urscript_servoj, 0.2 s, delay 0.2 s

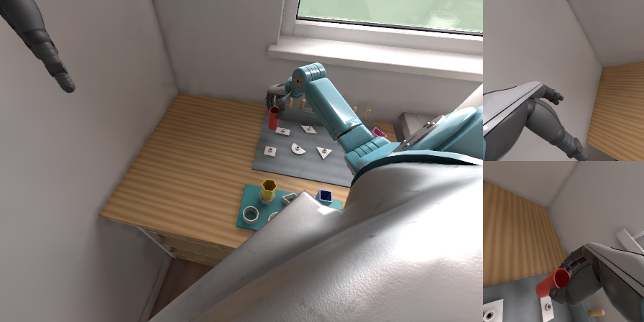R joints 12 38 13 84 35 -66 -1, 470 -532 136, 1 -1 -100, 97 -24 1, 33, tips 15 22 124, 21 71 125, 4 70 125. L joints 104 5 -69 88 63 -105 74, 472 -27 499, 0 0 -100, -100 0 0, 96, tips 15 12 123, 21 -106 124, 4 -106 125. Torso joints 473. Base. Head -40 54. Camera 81 -47 661, 45 -38 -81, -64 -77 0
servoj([0.2099, 0.6695, 0.2342, 1.4616, 0.6087, -1.1462, -0.0233]) # right
rq_move(166) # right
set_thumb([0.015, 0.022, 0.124]) # right
set_index([0.021, 0.071, 0.125]) # right
set_middle([0.004, 0.070, 0.125]) # right
servoj([1.8110, 0.0954, -1.2129, 1.5326, 1.1077, -1.8375, 1.2954]) # left
rq_move(0) # left
set_thumb([0.015, 0.012, 0.123]) # left
set_index([0.021, -0.106, 0.124]) # left
set_middle([0.004, -0.106, 0.125]) # left
set_torso([0.473])
set_base([0.000, 0.000, 0.0000])
set_head([-0.6956, 0.9411])

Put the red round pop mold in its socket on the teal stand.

servoj([0.0028, 0.7387, 0.2939, 1.7261, 0.9553, -1.2411, -0.3471]) # right
rq_move(206) # right
set_thumb([0.016, 0.036, 0.121]) # right
set_index([0.021, 0.061, 0.123]) # right
set_middle([0.005, 0.064, 0.123]) # right
servoj([1.8121, 0.0952, -1.2128, 1.5325, 1.1074, -1.8379, 1.2952]) # left
set_base([0.000, 0.000, -0.0001])
set_head([-0.6938, 0.9386])
